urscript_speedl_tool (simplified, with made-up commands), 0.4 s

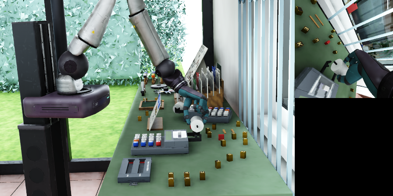R 168 398 1424, -2 91 -41, 100 0 -5, 28, tips 15 15 124, 15 72 125, 7 45 63, -10 43 56, -22 42 51. Base. Camera 501, -1 21 98, 100 5 0

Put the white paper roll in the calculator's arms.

speedl(in_tool([0.014, 0.003, 0.033, 0.00, 0.02, -0.02]), a=5)
rq_move(221)
set_thumb([0.000, 0.000, 0.000])
set_index([0.000, 0.000, 0.000])
set_middle([0.000, 0.000, 0.000])
set_ring([0.000, 0.000, 0.000])
set_little([0.000, 0.000, 0.000])
set_base([0.000, 0.000, 0.000])
